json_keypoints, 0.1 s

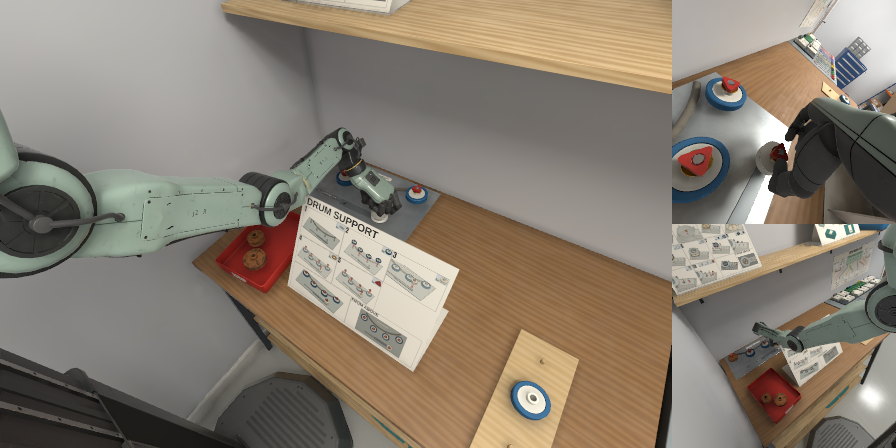R 723 5 66, 0 0 -100, 6 -100 0, 21, tips 22 28 130, 23 83 131, 8 53 84, -13 48 76. Base. Camera 123 -403 855, 45 47 -76, 62 -77 -10
{"arm": {"points": [723.2, 4.6, 186.1, 721.7, 25.2, 66.1, 724.0, -15.6, 66.0], "thumb": [21.6, 27.9, 130.0], "index": [22.6, 83.0, 130.7], "middle": [7.9, 52.6, 84.4], "ring": [-13.1, 48.3, 75.7]}, "base": [0.0, 0.0, 0.000]}

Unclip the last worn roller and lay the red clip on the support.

{"arm": {"points": [723.2, 4.6, 187.8, 721.6, 25.4, 67.8, 724.0, -15.9, 67.8], "thumb": [22.6, 28.0, 128.5], "index": [22.4, 83.4, 130.6], "middle": [7.9, 52.6, 88.3], "ring": [-13.2, 48.2, 78.4]}}
